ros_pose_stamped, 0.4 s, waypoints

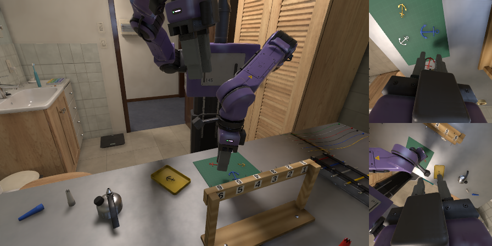R 610 -182 344, -4 20 -98, 82 -56 -15, 34. L 559 -95 63, -2 -6 -100, 98 -20 -1, 27. Camera 997 -242 406, -90 7 -43, 7 100 1
right_pose: {position: {x: 0.6100, y: -0.1817, z: 0.3435}, orientation: {x: -0.881, y: -0.461, z: -0.031, w: 0.099}}
right_gripper: {position: 0.0340}
left_pose: {position: {x: 0.5589, y: -0.0949, z: 0.0625}, orientation: {x: 0.774, y: 0.633, z: -0.027, w: 0.015}}
left_gripper: {position: 0.0265}

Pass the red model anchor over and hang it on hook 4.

right_pose: {position: {x: 0.6103, y: -0.1813, z: 0.3435}, orientation: {x: -0.881, y: -0.461, z: -0.031, w: 0.099}}
left_pose: {position: {x: 0.5530, y: -0.0755, z: 0.1259}, orientation: {x: 0.760, y: 0.595, z: -0.239, w: 0.109}}
left_gripper: {position: 0.0226}
